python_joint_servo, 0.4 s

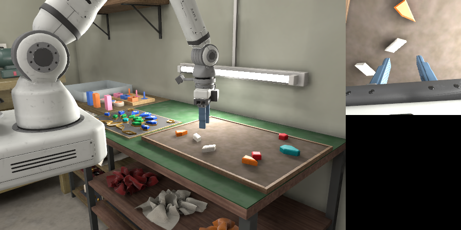R joints 2 39 115 1 27 48, 539 -18 69, 0 1 -100, 78 62 0, 51. Torso joints 508. Base. Camera -53 -733 355, 53 81 -27, 83 -55 -3
arm.servo_j([0.041, 0.676, 2.002, 0.015, 0.463, 0.845])
arm.gripper.move(0.051)
torso.move(0.508)
base.move(0.000, 0.000, 0.000)

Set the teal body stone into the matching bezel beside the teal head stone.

arm.servo_j([0.211, 0.761, 1.800, 0.008, 0.580, 0.781])
